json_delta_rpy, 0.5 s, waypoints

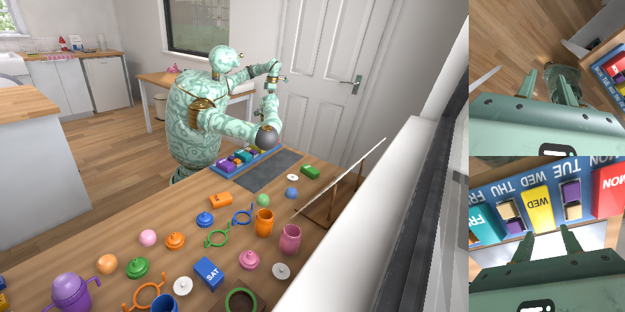R 411 -89 877, 0 0 -100, 60 80 0, 51. L 428 273 983, 1 0 -100, -3 -100 0, 39. Base. Camera 369 -1135 1411, -9 85 -51, 99 13 4

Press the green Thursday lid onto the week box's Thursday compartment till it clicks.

{"right": {"position": {"x": 161.6, "y": -99.3, "z": 0.8}, "rotation": {"roll": -0.1, "pitch": 0.2, "yaw": -9.7}, "grip": 0.52}, "left": {"position": {"x": 0.3, "y": -0.1, "z": -0.3}}, "base": {"forward": 0.1, "left": 0.0, "turn_left": 0.0}}
